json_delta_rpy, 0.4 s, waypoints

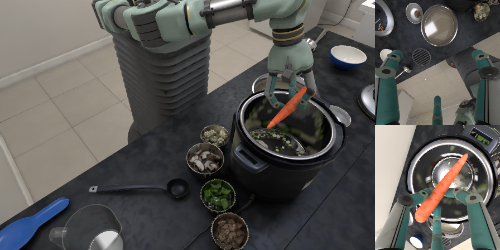R 694 -101 297, 34 6 -94, -94 -1 -35, 35, tips 0 -23 150, 23 12 146, -24 12 147. L 495 200 470, 0 0 -100, 0 -100 0, 142, tips 0 82 147, 71 -41 147, -71 -41 147. Camera 858 -571 708, -50 43 -75, 66 75 -2

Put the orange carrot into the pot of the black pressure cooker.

{"right": {"position": {"x": 39.9, "y": 6.6, "z": -7.4}, "rotation": {"roll": -0.3, "pitch": -2.4, "yaw": 1.9}, "grip": 0.14, "thumb": {"thumb_x": 0.0, "thumb_y": 17.8, "thumb_z": -7.0}, "index": {"index_x": -6.9, "index_y": -12.7, "index_z": -4.5}, "middle": {"middle_x": 6.9, "middle_y": -12.3, "middle_z": -4.6}}, "left": {"position": {"x": 0.0, "y": 0.5, "z": 0.0}}}
